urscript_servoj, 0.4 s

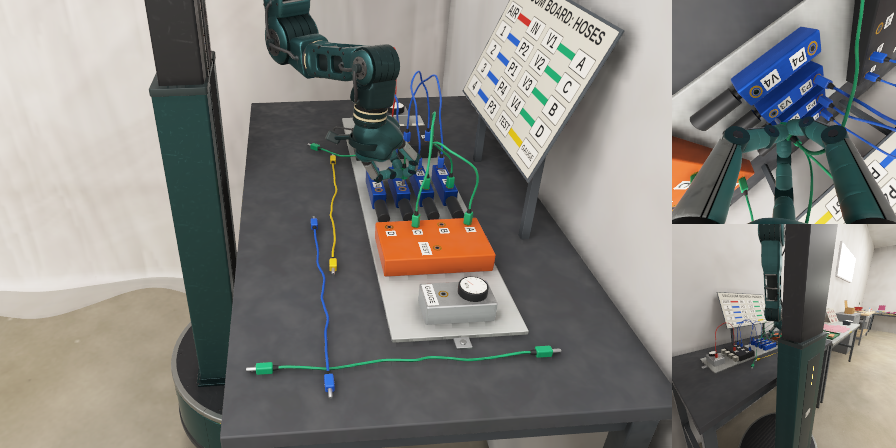R joints 60 2 99 -4 -103 -91, 299 -223 87, 49 33 -81, 71 39 58, 3, tips 0 -3 147, 10 6 151, -12 7 151. Torso joints 826. Base. Camera 75 -1262 647, 8 84 -54, 100 -10 0
servoj([1.0435, 0.0416, 1.7192, -0.0765, -1.8013, -1.5958])
rq_move(251)
set_thumb([0.000, -0.003, 0.147])
set_index([0.010, 0.006, 0.151])
set_middle([-0.012, 0.007, 0.151])
set_torso([0.826])
set_base([0.000, 0.000, 0.0000])

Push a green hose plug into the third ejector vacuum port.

servoj([1.0496, 0.0950, 1.6248, -0.0692, -1.8219, -1.6572])
rq_move(216)
set_thumb([0.000, -0.003, 0.148])
set_index([-0.030, -0.007, 0.116])
set_middle([0.027, -0.006, 0.116])
set_base([0.000, 0.000, 0.0002])
